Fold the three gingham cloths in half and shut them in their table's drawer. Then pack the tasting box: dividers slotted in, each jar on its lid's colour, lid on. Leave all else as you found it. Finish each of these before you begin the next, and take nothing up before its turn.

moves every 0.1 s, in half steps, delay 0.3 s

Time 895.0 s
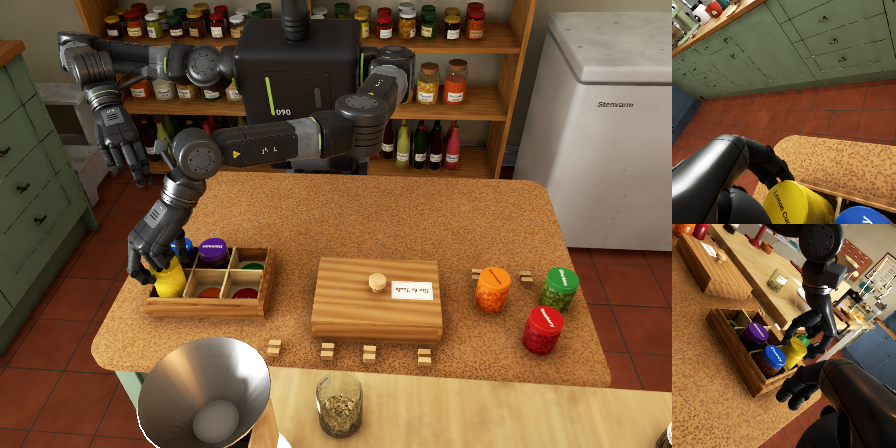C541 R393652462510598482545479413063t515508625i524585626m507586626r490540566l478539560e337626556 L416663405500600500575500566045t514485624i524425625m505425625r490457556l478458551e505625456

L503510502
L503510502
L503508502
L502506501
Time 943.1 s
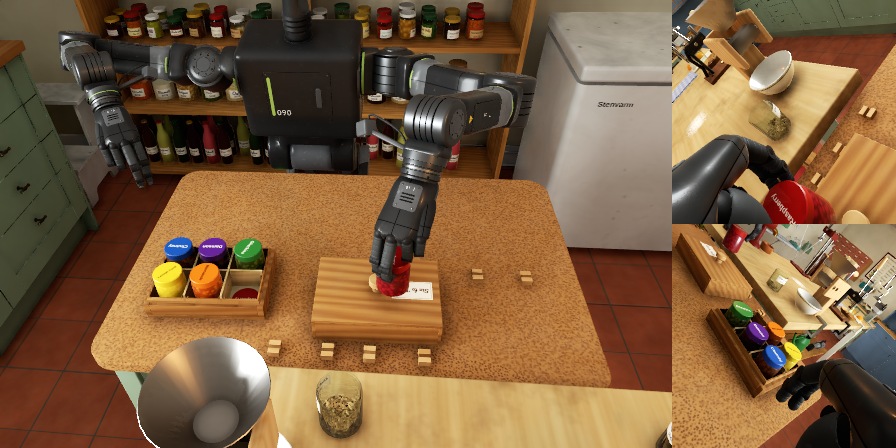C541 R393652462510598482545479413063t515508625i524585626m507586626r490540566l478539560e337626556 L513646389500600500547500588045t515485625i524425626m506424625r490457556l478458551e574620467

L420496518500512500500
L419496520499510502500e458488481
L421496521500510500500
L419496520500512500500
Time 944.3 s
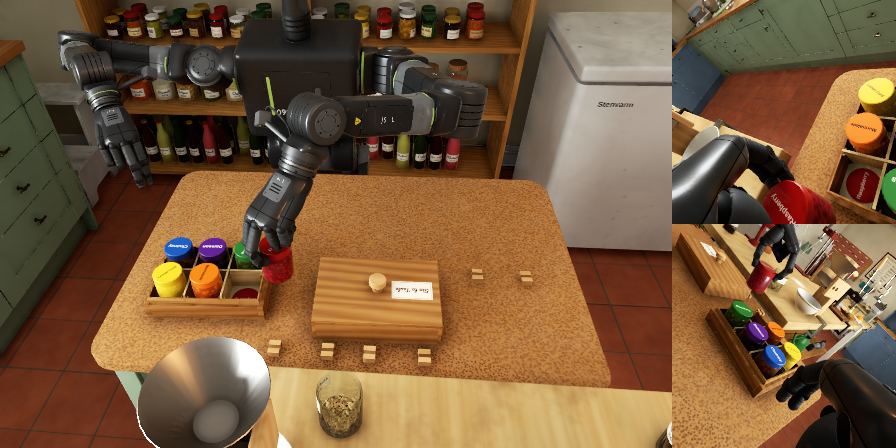C541 R393652462510598482545479413063t515508625i524585626m507586626r490540566l478539560e337625557 L465647399500600500566500575045t515485625i524425626m506424625r490457556l478458551e549618456

L458528511
L473534509
L487526506
hold
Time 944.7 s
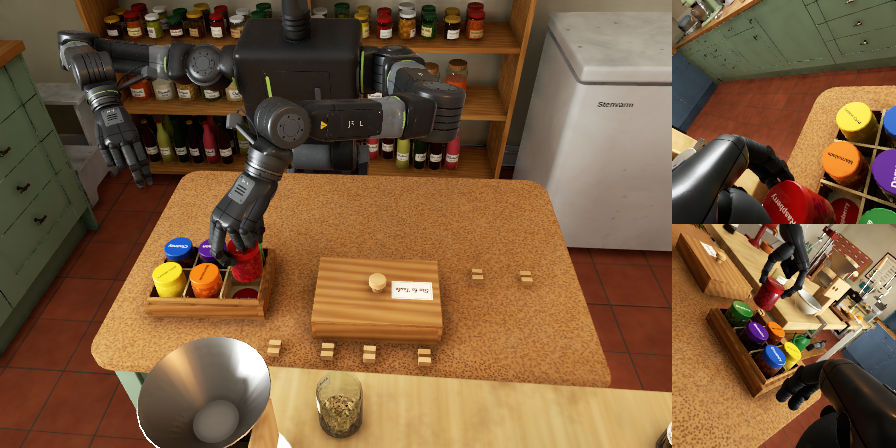C541 R393652462510598482545479413063t515508625i524585626m507586626r490540566l478539560e337625557 L452650402500600500569500572045t515485625i524425626m506424625r490457556l478458551e539618454

hold
L503496502
hold
hold
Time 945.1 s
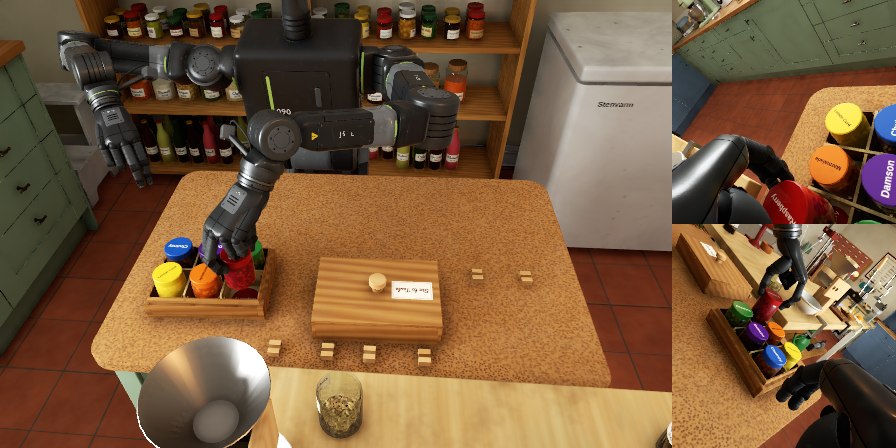C541 R393652462510598482545479413063t515508625i524585626m507586626r490540566l478539560e337625556 L449655403500600500569500572045t515485625i524425626m506424625r490457556l478458551e537621453

hold
L503496502
L506496501
hold
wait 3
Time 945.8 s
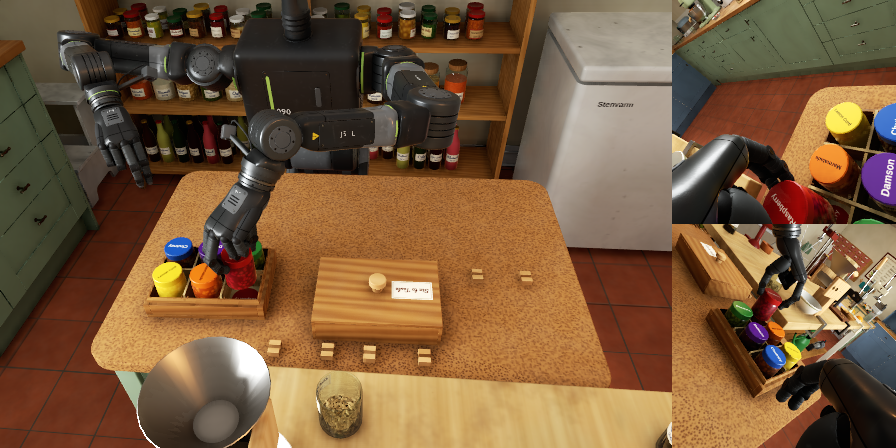C541 R393652462510598482545479413063t515508625i524585626m507586626r490540566l478539560e337625557 L450655403500600500569500572045t515485625i524425626m506424625r490457556l478458551e537621453

L501498503
L498500503
L498504503
L499506502
L502508501e500498500
L503508502
L503508502
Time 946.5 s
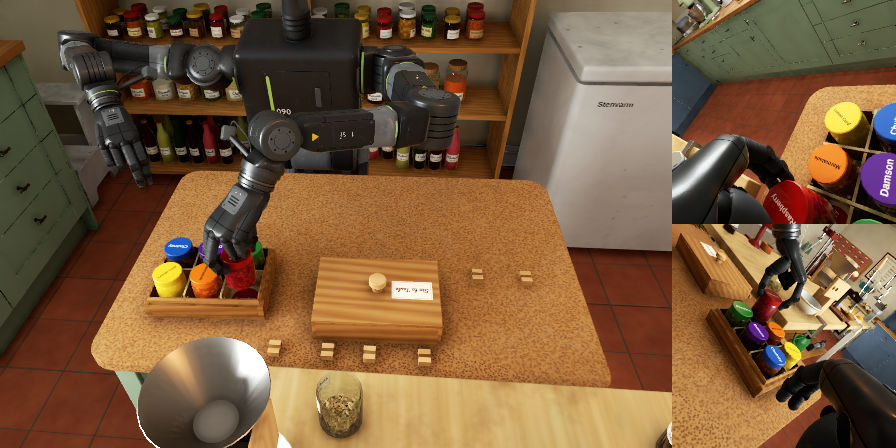C541 R393652462510598482545479413063t515508625i524585626m507586626r490540566l478539560e337625557 L449655403500600500569500572045t515485625i524425626m506424625r490457556l478458551e537621453

L503508502
L502510504
L502512504
L501510503
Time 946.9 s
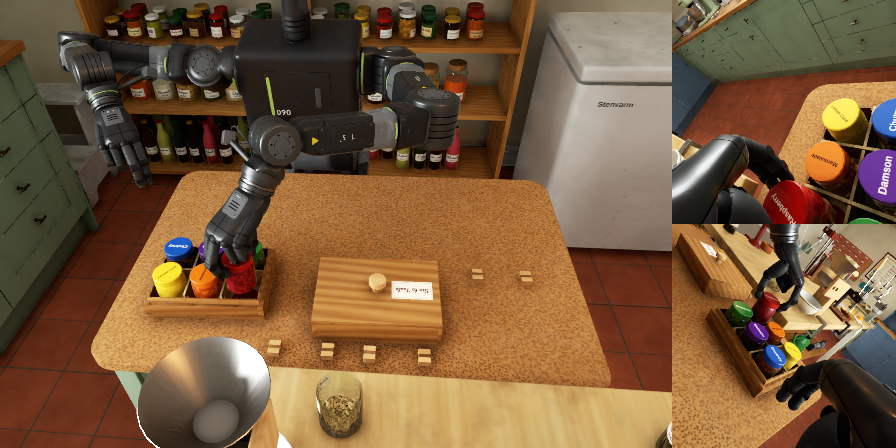C541 R393652462510598482545479413063t515508625i524585626m507586626r490540566l478539560e337625556 L449658403500600500569500572045t515485625i524425626m506424625r490457556l478458551e537621453

L502510501
L502508501
L503510502
L503510502
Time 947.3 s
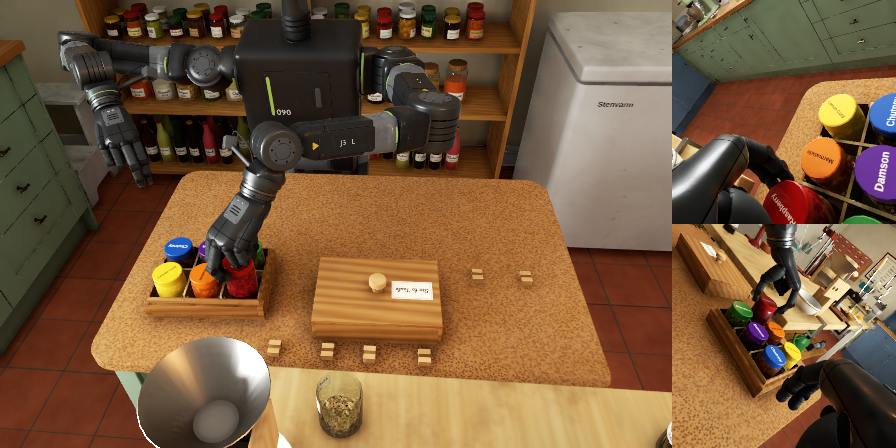C541 R393652462510598482545479413063t515508625i524585626m507586626r490540566l478539560e337625556 L449660403500600500569500572045t515485625i524425626m506424625r490457556l478458551e538623453

L503510502
L502510501
L502510501
L502510501
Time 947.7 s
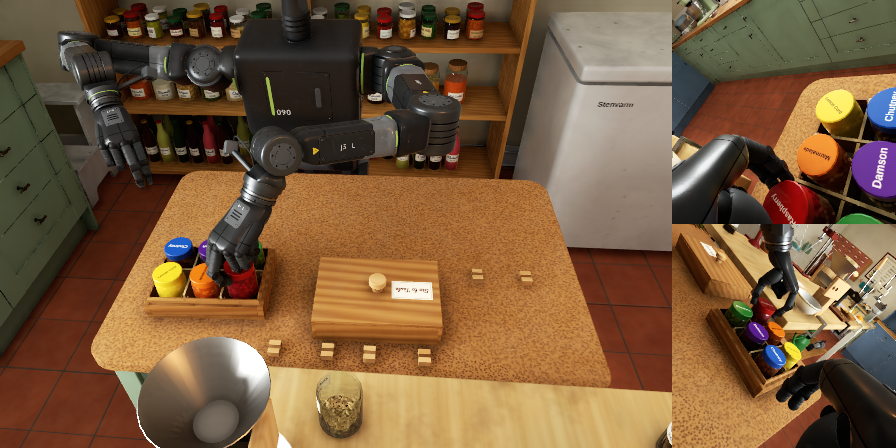C541 R393652462510598482545479413063t515508625i524585626m507586626r490540566l478539560e337625556 L449663403500600500569500572045t515485625i524425626m506424625r490457556l478458551e538624453

L502508504
L503506502
L503506502
L502504501
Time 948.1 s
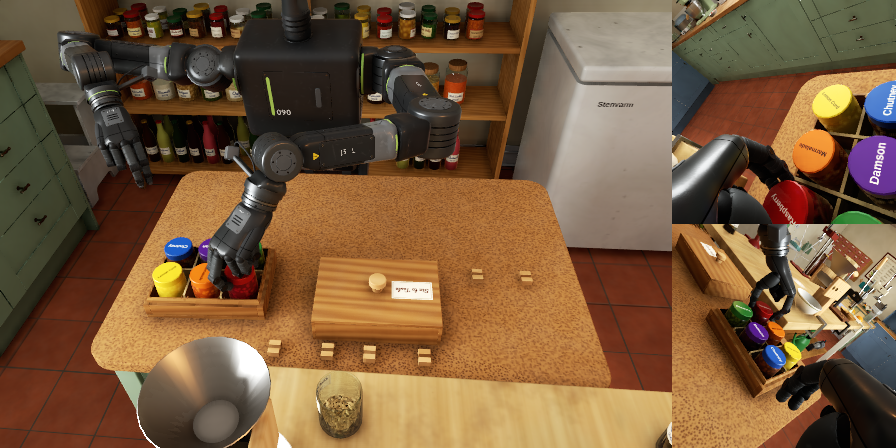C541 R393652462510598482545479413063t515508625i524585626m507586626r490540566l478539560e337625556 L449665403500600500569500572045t515485625i524425626m506424625r490457556l478458551e538625453

L502504501
L501502503
L502502504
L502504504
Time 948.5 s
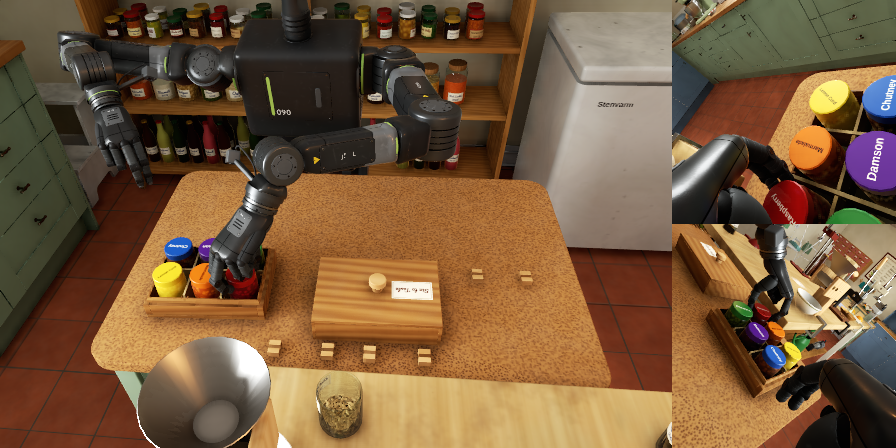C541 R393652462510598482545479413063t515508625i524585626m507586626r490540566l478539560e337625556 L449667403500600500569500572045t515485625i524425626m506424625r490457556l478458551e538626453

L503506502
L502496501
hold
hold
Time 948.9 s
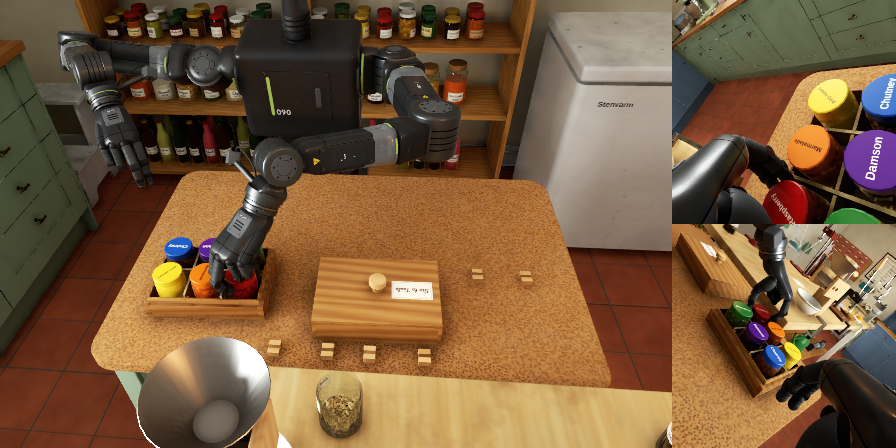C541 R393652462510598482545479413063t515508625i524585626m507586626r490540566l478539560e337625556 L449668403500600500569501572045t515485625i524425626m506424625r490457556l478458551e538627453

hold
hold
hold
L503498502t502475495i499513497m500512497
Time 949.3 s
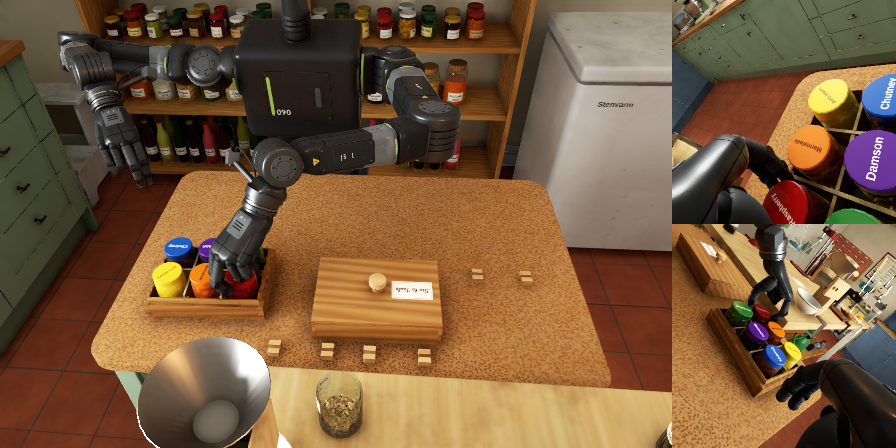C541 R393652462510598482545479413063t515508625i524585626m507586626r490540566l478539560e337626556 L449668403500600500569500572045t515485625i524425626m506424625r490457556l478458551e538627453

Lt500491499i500504499m500504499
Lt500501500i500499500m500499500
Lt500501500m500499500
Lt500502500i499498500m500499500
Lt500502500i500498500m500498500
Lt500505500i500494500m500495500r500501501l500501501
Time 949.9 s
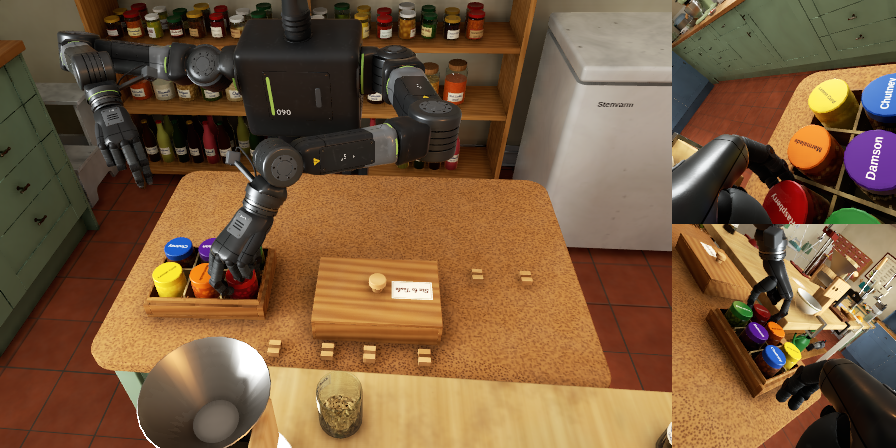C541 R393652462510598482545479413063t515508625i524585626m507586626r490540566l478539560e337625556 L449668403500600500569500572049t515487625i524423626m506423626r490457556l478458551e538627453

Lt500506500i500492500m500492500r500501502l500500503
Lt500503500i500494500m500494500r500502506l500501503
Lm500497500r500501504l501503504
Lr500501507l501502505
Lr500501505
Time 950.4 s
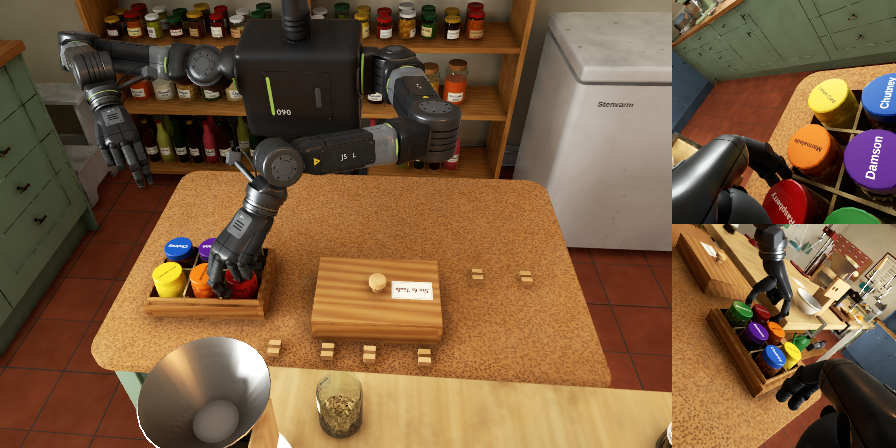C541 R393652462510598482545479413063t515508625i524585626m507586626r490540566l478539560e337625556 L449668403500600500569500572061t515492625i524416626m506416626r490458558l478459553e538627453

Lr500501503l500499503
Lr500500501l500500502
Lr500500501
hold
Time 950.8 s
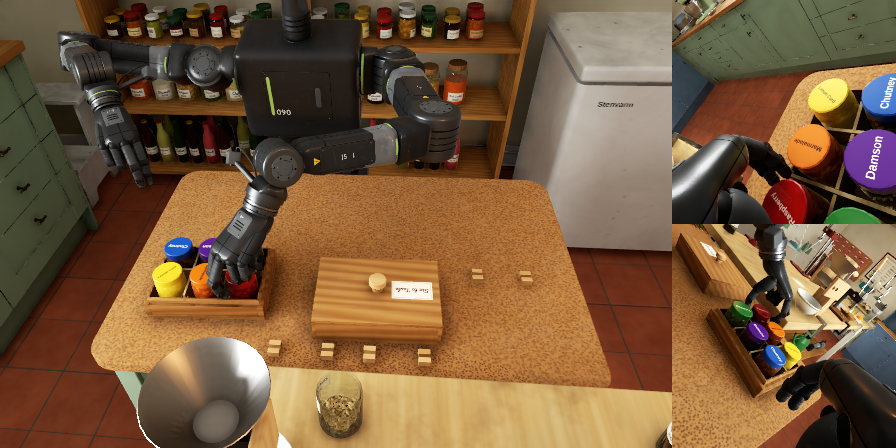C541 R393652462510598482545479413063t515508625i524585626m507586626r490540566l478539560e337625556 L449668403500600500569500572063t515492625i524415626m506414626r490460565l479461559e538627453

L502490501
L502476501
L506458501
L513446501500498500500
L529446499
L550454496500496500500
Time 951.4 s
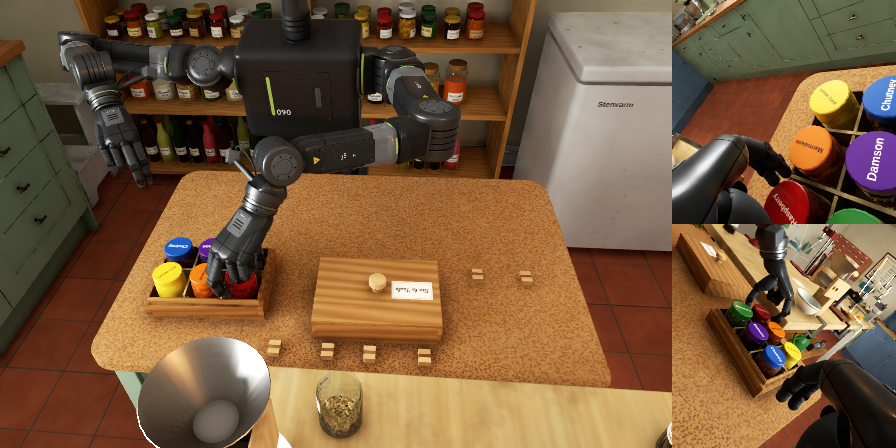C541 R393652462510598482545479413063t515508625i524585626m507586626r490540566l478539560e337625556 L449666403500600500569500572063t515492625i524415626m506414626r490460566l479461560e538626453

L567470495500494500500t500499500m500501500
L574480494500492500500t501493500i500503500m500504499r500500499l500500499e554490512
L574488494500490500500t500499500i500500499m500501500r499500500e551490513
L574490494501490498500t501492500i500505500m500504500r500500499
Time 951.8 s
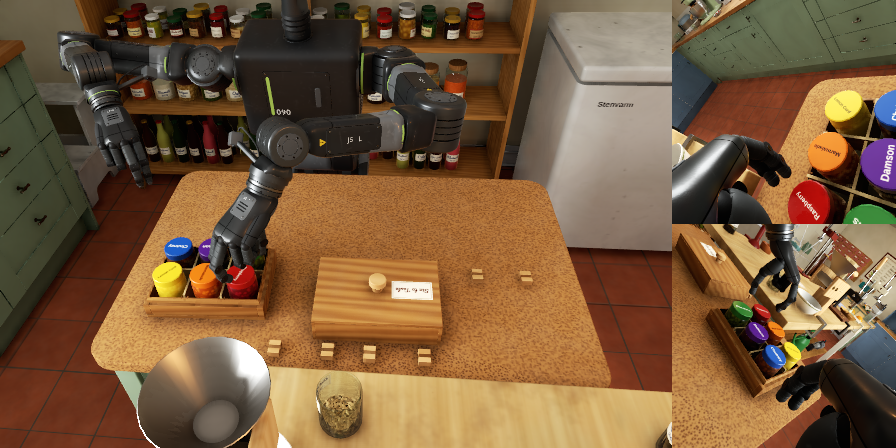C541 R393652462510598482545479413063t515508625i524585626m507586626r490540566l478539560e337625556 L454657402500600500568500573063t515492625i524415626m506414626r490460566l479461560e541622454

L574494494501490498500t500500499i500501500m500501500r500500501l501500500
L577494494500490500500t500496500i500502501m500502500r501500500
L577496494500490500500t500502500r500500501
L577496494500492500500t500501500i500501500
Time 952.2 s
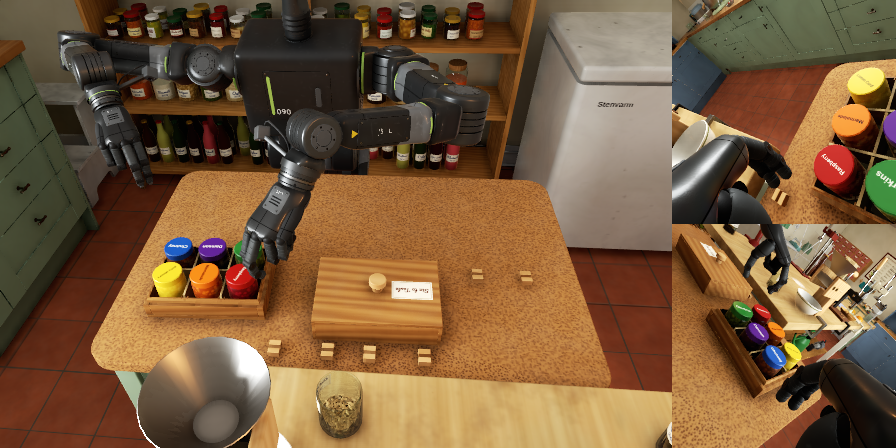C541 R393652462510598482545479413063t515508625i524585626m507586626r490540566l478539560e337625556 L467655401500600500564500577057t515488625i524416625m506417625r490460566l478461559e551621456

L577498494500492500500t500501500i500502499m500501500
L580500493500490500500e549502524
L579504495500490500500t500498500m500501500e548500525
L579504495500490500500t500493499i500503500m500503499r500500498l500500499
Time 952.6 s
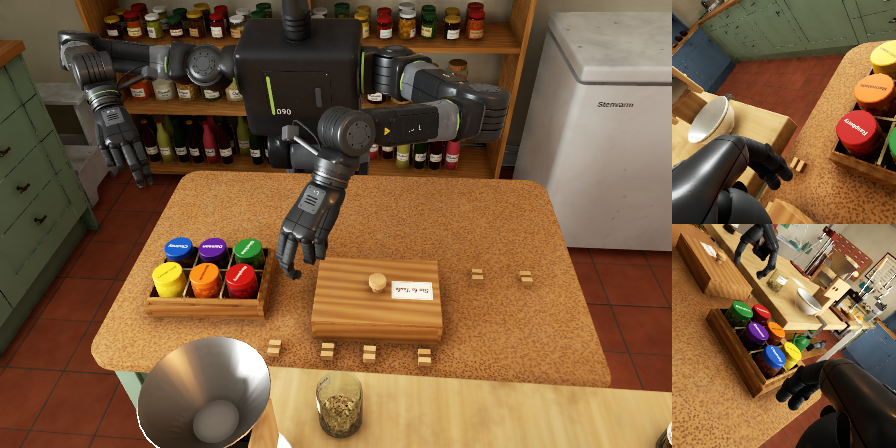C541 R393652462510598482545479413063t515508625i524585626m507586626r490540566l478539560e337625557 L481654400500600500559500581053t515487624i524418626m506419625r490460566l479461559e561622460

L574506494502492501500t500499500i500501500m500501500r500500499l500500501
L570510494502494501500t500494500i500504500m500504500l500500499
L560520495501496498500t500502500i500500501m500500501r500500501l500500501
L552538497t500501500
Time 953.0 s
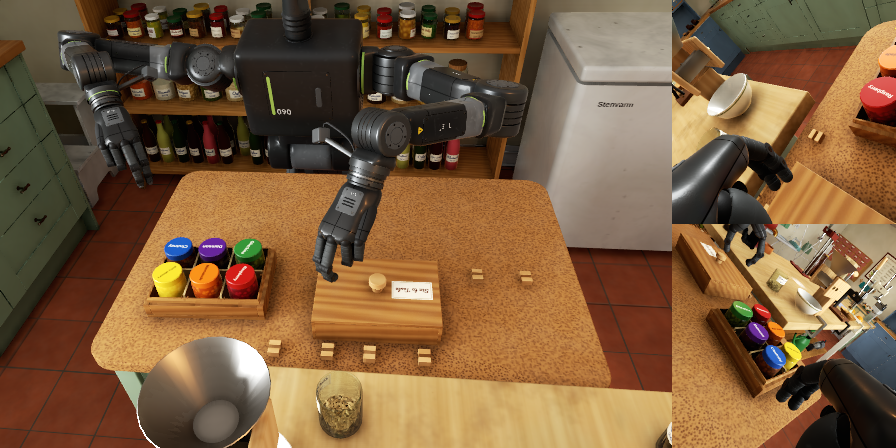C541 R393652462510598482545479413063t515508625i524585626m507586626r490540566l478539560e337625557 L496655398500600500554500584049t515485624i524421625m506420625r490460566l479461559e571623465

L536546499i500499500m500499500
L521546501
L504530500
hold
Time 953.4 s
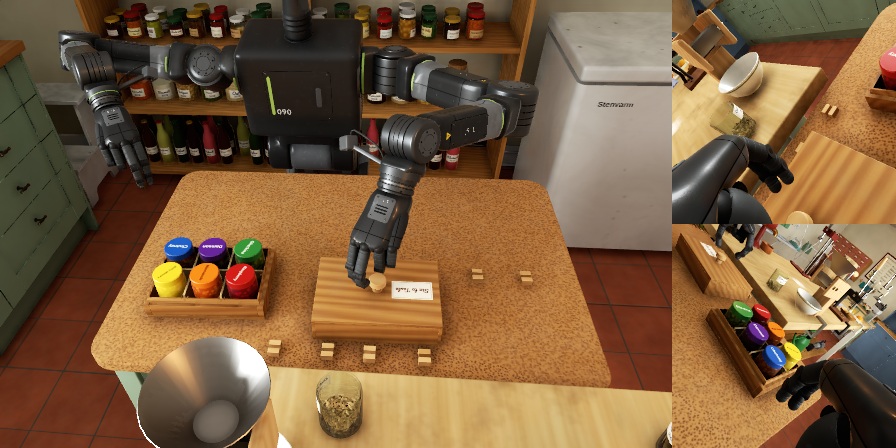C541 R393652462510598482545479413063t515508625i524585626m507586626r490540566l478539560e337625556 L507659397501600500551500586047t515484624i524422626m506422626r490460566l479461560e577626469

hold
L501498503
hold
hold
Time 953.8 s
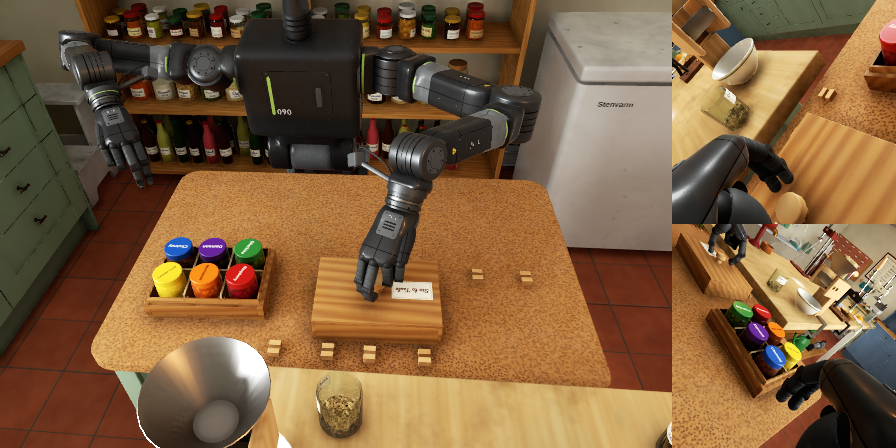C541 R393652462510598482545479413063t515508625i524585626m507586626r490540566l478539560e337625556 L510666397501600500551499586047t515484624i524422625m506422625r490460566l479461560e579629470

hold
Lt500495500i500505500m500505500
hold
Li500505500m500505500
Lt500496500i500505500m500505500
Li500505500m500505500
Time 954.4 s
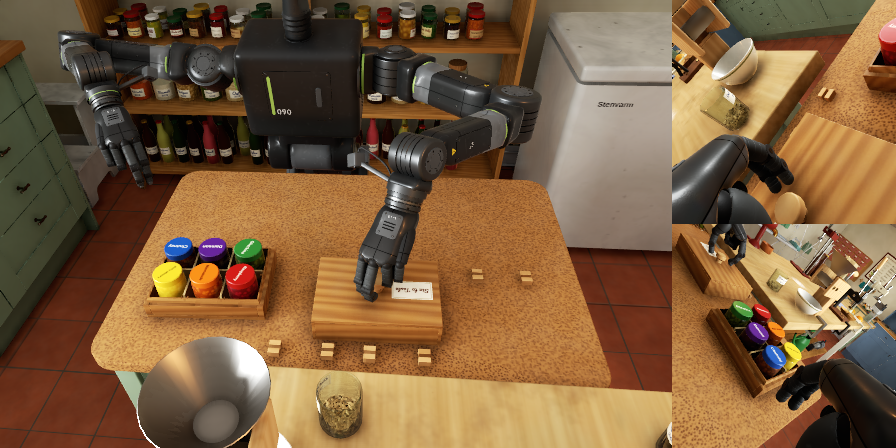C541 R393652462510598482545479413063t515508625i524585626m507586626r490540566l478539560e337625556 L510666397501600500551499586043t515482624i524425625m506424625r490460566l479461560e579629470

Lt500497500i500505500m500505500
Lt500496500i500505500m500505500
Li500505500m500505500
Lt500496500i500505500m500505500
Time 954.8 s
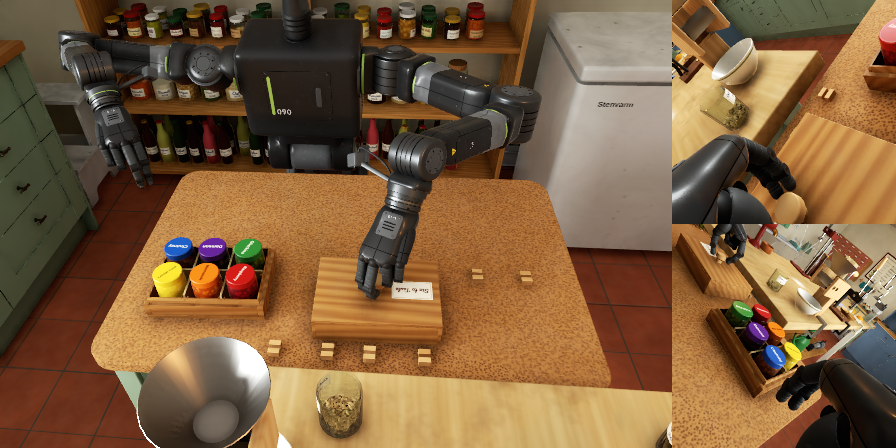C541 R393652462510598482545479413063t515508625i524585626m507586626r490540566l478539560e337625556 L510666397501600500551499586032t515478624i524431625m506430625r490460566l479461560e579629470

Lt500501500i500501500m500505500
Lt500490498i499505499m500505498r500500499l500500499
Lt502478493i498510496m500509495r500500497l501500497
Lt502476492i498511496m500509495
Lt502479494i499510497r500500497l501499497
Lt502479494i499511497m499511496r500500497l501500497
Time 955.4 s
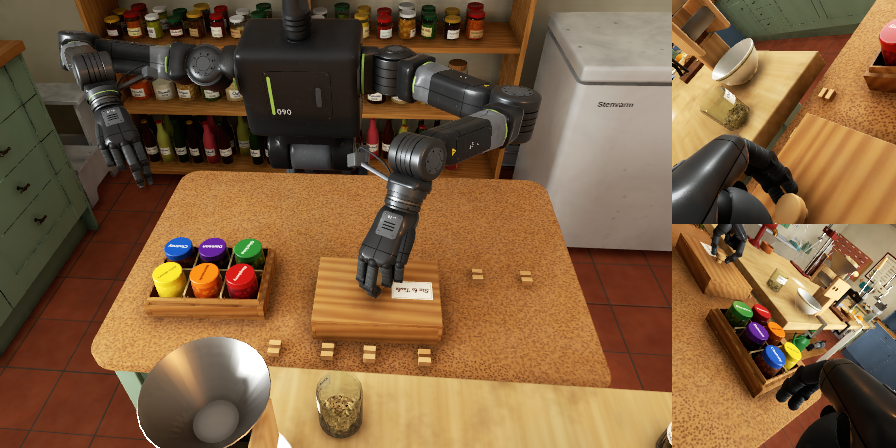C541 R393652462510598482545479413063t515508625i524585626m507586626r490540566l478539560e337625556 L510666397501600500551499586024t515475624i524436626m506436626r490460566l479461560e579629470

Lt502478494i499512497r500500497
Lt502477493i498512496r500500497l500500498
Lr500500497l500500498
Lt502476492i498512496l500500498
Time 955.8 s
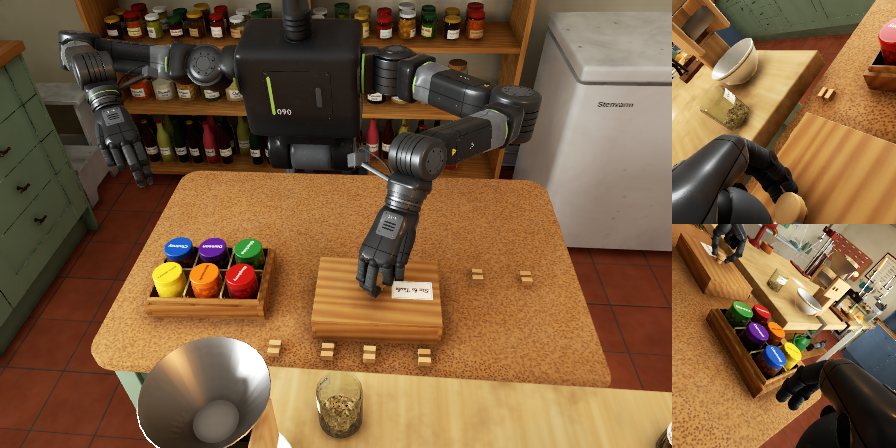C541 R393652462510598482545479413063t515508625i524585626m507586626r490540566l478539560e337625557 L510666397501600500551499586022t515473624i524436625m506436625r490460562l479460556e579629470

Lt502475492i498513496r500499498l500499498
Lt502475491m500511495
Lt502474491
L499498502i498514495m500512495r499499499l500499499
Lt502473490
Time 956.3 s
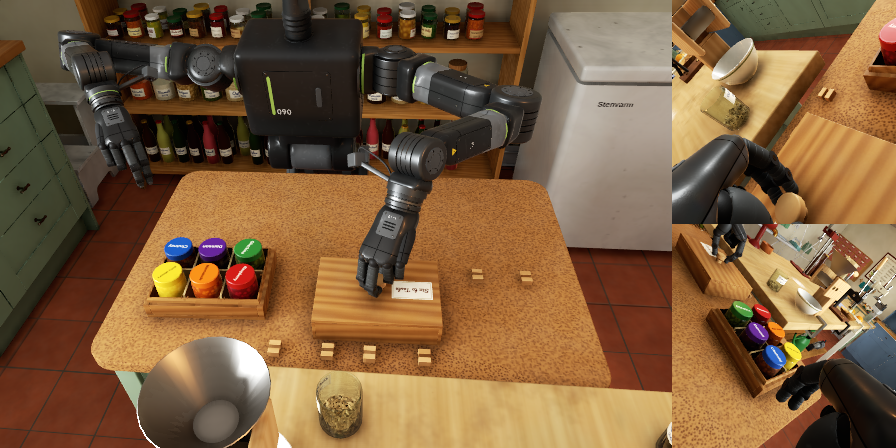C541 R393652462510598482545479413063t515508625i524585626m507586626r490540566l478539560e337625556 L510666397501600500551499586021t515473624i524437625m505437625r491460558l479460552e579629470

Lr499499499l500499499
hold
Lt503472490i497515495m500513495r500498499
L501496503t503471489m500513494
L501488503t503470489m500514494
L501476503
L502458501
L502444501e494474499
L499438502e490470496
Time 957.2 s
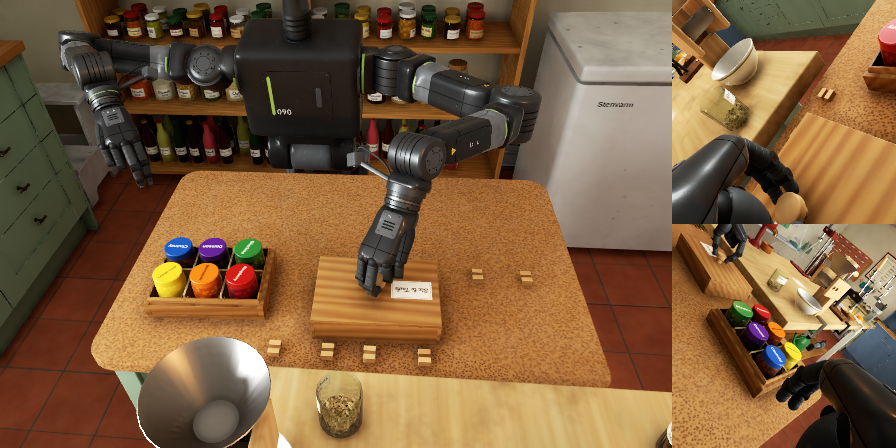C541 R393652462510598482545479413063t515508625i524585626m507586626r490540566l478539560e337625556 L509665397501600501551499586021t515472624i525437625m506437625r490457556l478458551e579629470

L496438502e489472495
L488440504e485476493
L481442504i497516494e480476490
L474452507e479476489
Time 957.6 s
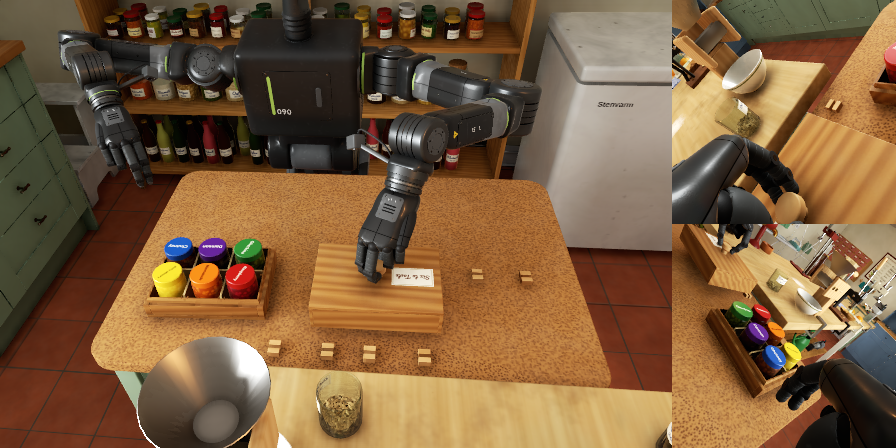C541 R393652462510598482545479413063t515508625i524585626m507586626r490540566l478539560e337625557 L509656397501600500551499586021t515472624i525437625m506437625r490457556l478458551e578625469

L470464510e479482489
L463472510e475484487
L456476510e472480488
L448480512
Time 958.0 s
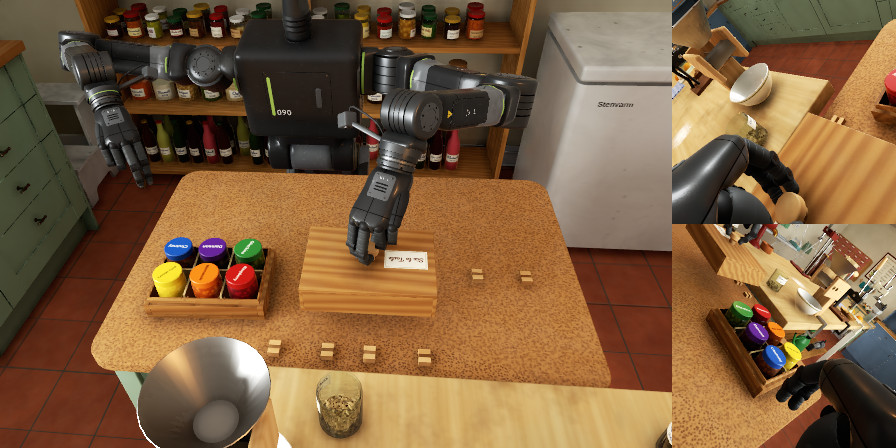C541 R393652462510598482545479413063t515508625i524585626m507586626r490540566l478539560e337625556 L505647398501600500551499586020t515472624i525437625m506437625r490457556l478458551e575621468

L444482514499498502500
L441488515
L441490515
L444494514
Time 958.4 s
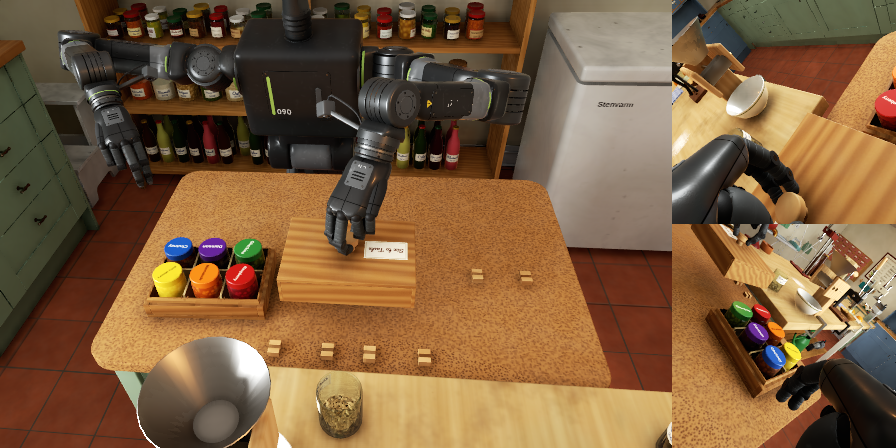C541 R393652462510598482545479413063t515508625i524585626m507586626r490540566l478539560e337625557 L496643399501600500551499586020t515472624i525437625m506437625r490457556l478458551e570617465

L448494512
L449496513
L449496513
L447498514500498500500e464488489
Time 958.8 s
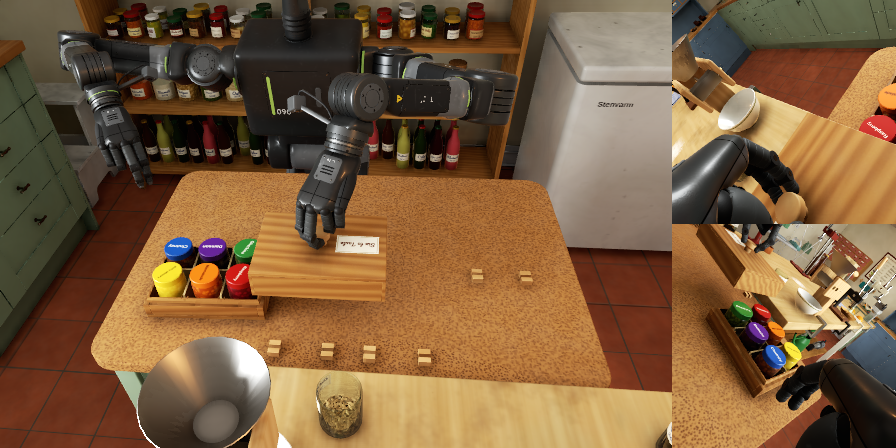C541 R393652462510598482545479413063t515508625i524585626m507586626r490540566l478539560e337625557 L485642402500600500550500586020t515472624i525437625m506437625r490457556l478458551e563616462

L448496512e461486490
L448498512e459484491
L448494515t504470489i496516494e457490490
L448498515e459494491
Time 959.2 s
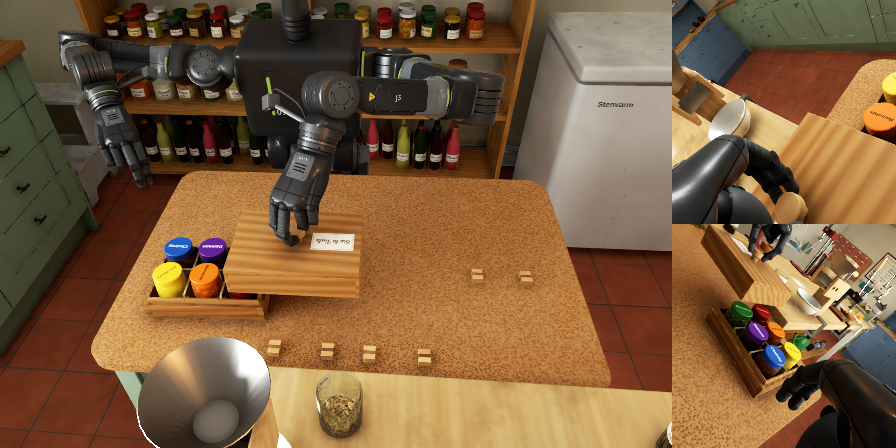C541 R393652462510598482545479413063t515508625i524585626m507586626r490540566l478539560e337625557 L475642404500600500550500587020t515472624i525437625m506437625r490457556l478458551e556614459

L448498515498498499500e454494490
L448498512e453492492
L447496514e452490494
L448496512e455492496
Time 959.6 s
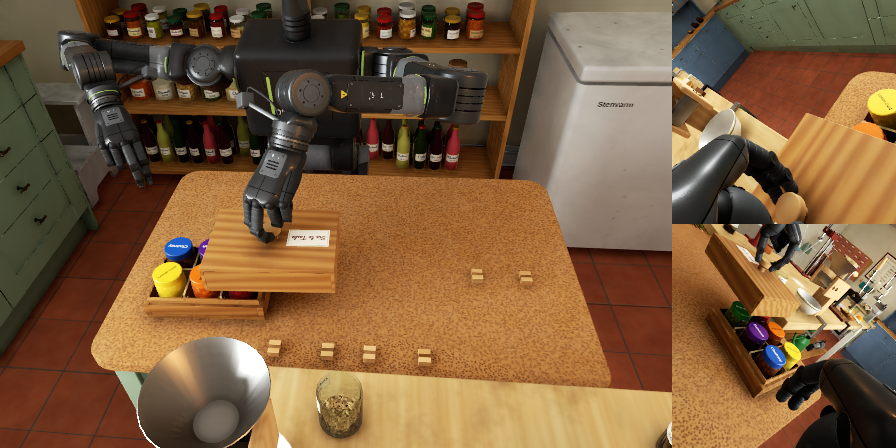C541 R393652462510598482545479413063t515508625i524585626m507586626r490540566l478539560e337625557 L465642406501600500549499587021t516473624i524436625m506437625r490457556l478458551e549612458

L447496514499500502500
L449498513
L449496513
L449496513
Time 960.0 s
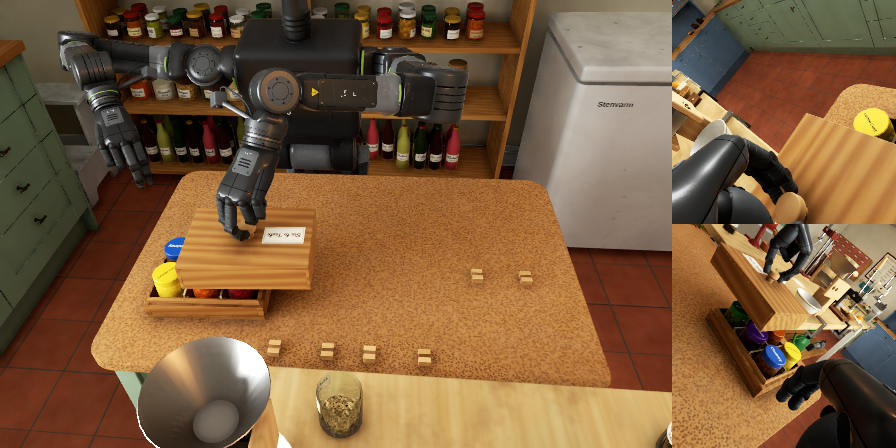C541 R393652462510598482545479413063t515508625i524585626m507586626r490540566l478539560e337625556 L454642408501600500549500587021t516473624i524436625m506437625r490457556l478458551e540610456

L447498514
L449502513
L452506513
L460508511
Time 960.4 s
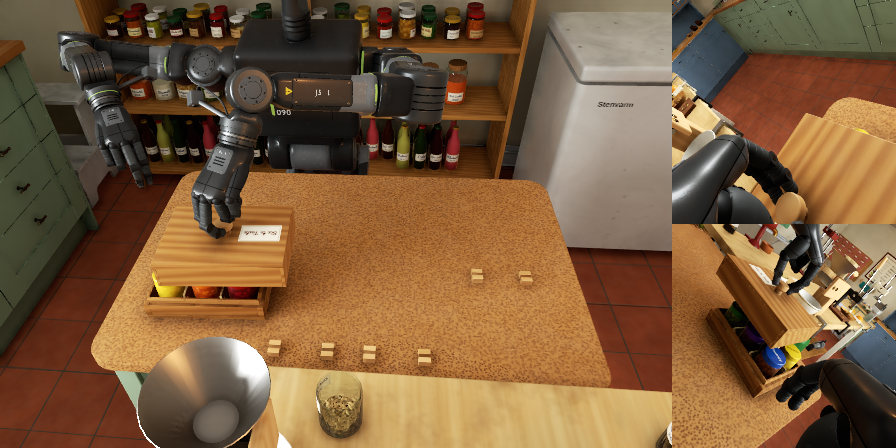C541 R393652462510598482545479413063t515508625i524585626m507586626r490540566l478539560e337625556 L444642410501600500549500587021t516473624i524436625m506437625r490457556l478458551e531610456

L470506510e466498502
L484502507e482496503
Le493494503
hold
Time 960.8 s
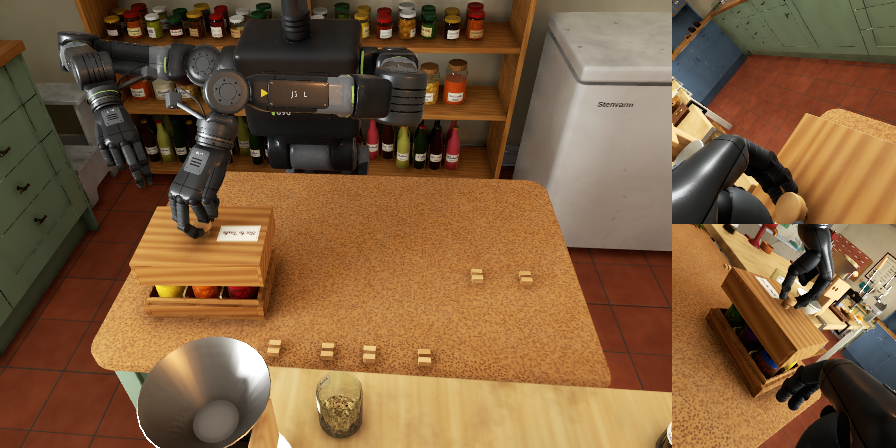C541 R393652462510598482545479413063t515508625i524585626m507586626r490540566l478539560e337626556 L435644412501600500549500587021t516473624i524436625m506437625r490457556l478458551e522610456

hold
hold
hold
hold
L504496500
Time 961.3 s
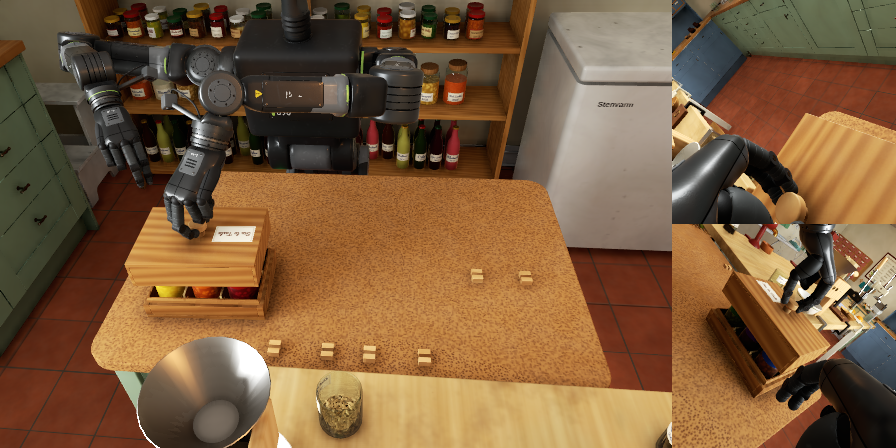C541 R393652462510598482545479413063t515508625i524585626m507586626r490540566l478539560e337626556 L433644412501600500549500587021t516473624i524436625m506437625r490457556l478458551e521610456

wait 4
L502498504
L502502504
L503506502t502470489m500513495
L503508502
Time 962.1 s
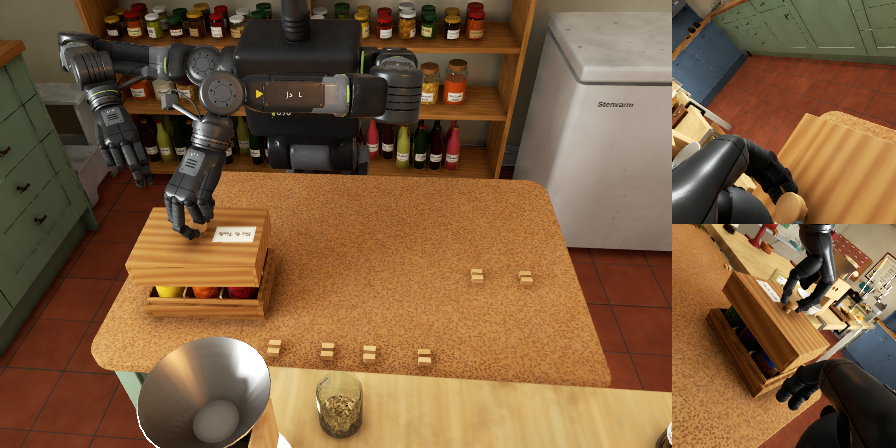C541 R393652462510598482545479413063t515508625i524585626m507586626r490540566l478539560e337626556 L434644412501600500549500587021t516473624i524436625m506437625r490457556l478458551e521610456

L503508502500502500500
L503510502
L503510502
L503510502
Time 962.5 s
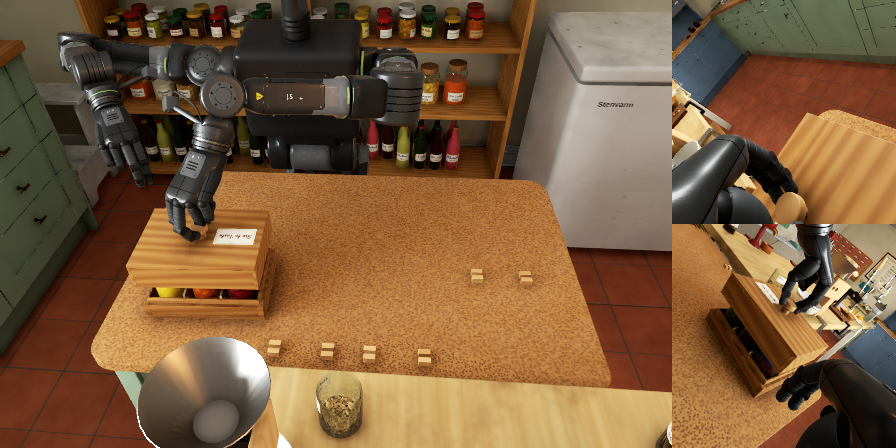C541 R393652462510598482545479413063t515508625i524585626m507586626r490540566l478539560e337626556 L434646412501600499549500587021t515472624i524436625m506437625r490457556l478458551e521610456

L503508502
L503508502
L502508501
L501508503
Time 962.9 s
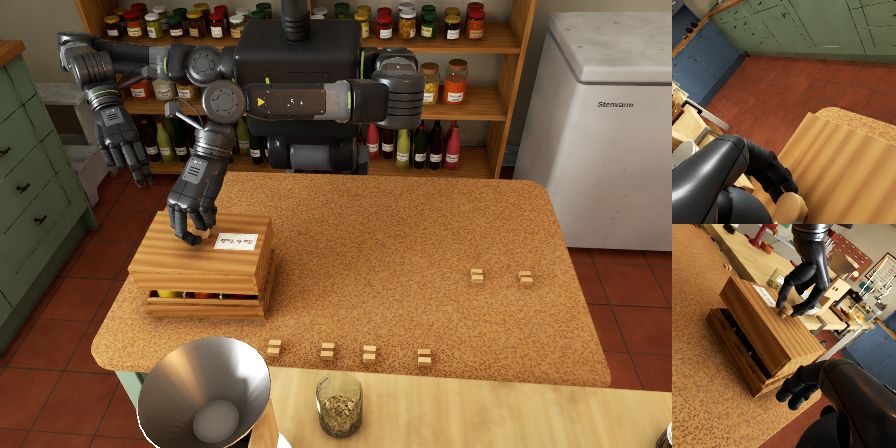C541 R393652462510598482545479413063t515508625i524585626m507586626r490540566l478539560e337626556 L434648412501600500549500587021t515472624i524436625m507436626r490457556l478458551e522612455

L501508503
L502510504
L503510502
L503508502
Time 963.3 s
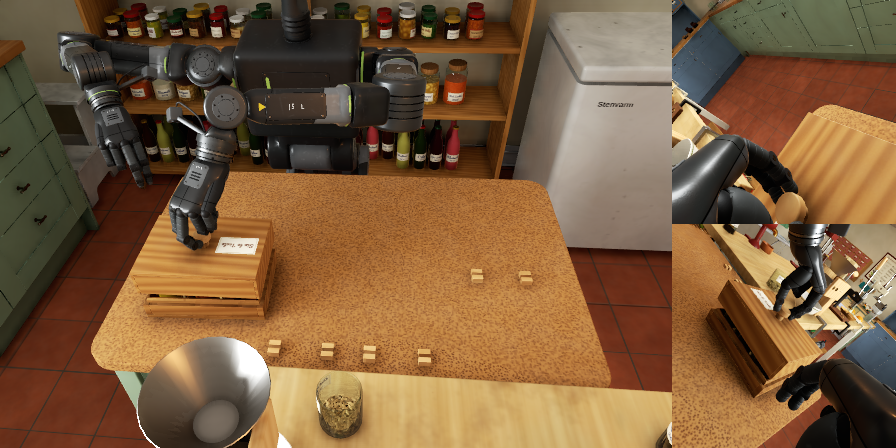C541 R393652462510598482545479413063t515508625i524585626m507586626r490540566l478539560e337626556 L434651412501600500549500587021t515472624i524436625m507436626r490457556l478458551e522613455

L503504502
hold
hold
L502496501
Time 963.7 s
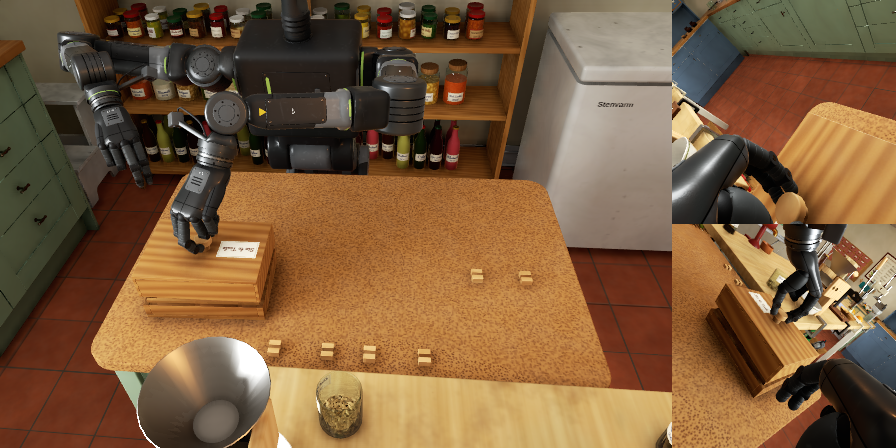C541 R393652462510598482545479413063t515508625i524585626m507586626r490540566l478539560e337626556 L434653412501600500549500587021t515472624i524436625m507436626r490457556l478458551e522614455

Lt504471489m499514494
hold
hold
L501498503498496499500
L501500503498494499500
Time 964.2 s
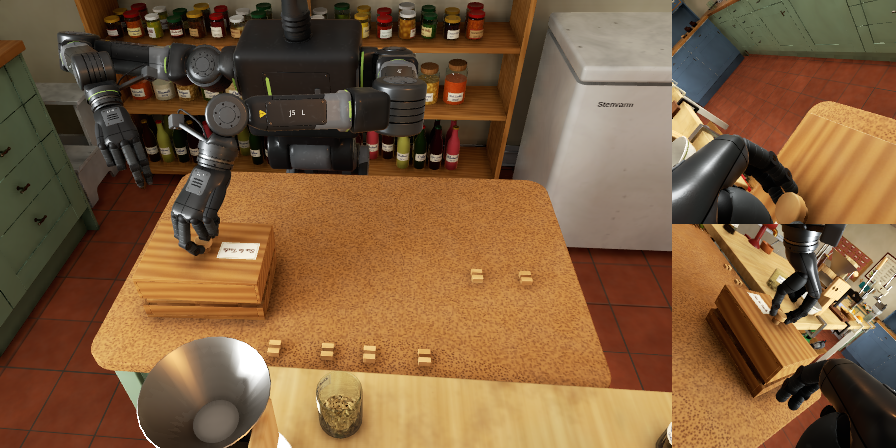C541 R393652462510598482545479413063t515508625i524585626m507586626r490540566l478539560e337626556 L434654412501600500549500587021t515473624i524436625m506437625r490457556l478458551e522615454

L501502503
L502502501
L503504502
L503504502
